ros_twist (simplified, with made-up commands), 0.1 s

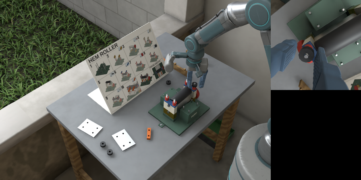R 503 -7 149, 1 -1 -100, 69 72 0, 35. Base. Camera -177 817 1189, 56 -42 -72, -62 -78 -3

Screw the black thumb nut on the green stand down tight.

twist: {linear: {x: -0.033, y: 0.012, z: 0.000}, angular: {x: -0.01, y: -0.01, z: 2.19}}
gripper: {position: 0.035}
cmd_vel: {linear: {x: 0.000, y: 0.000}, angular: {z: 0.00}}
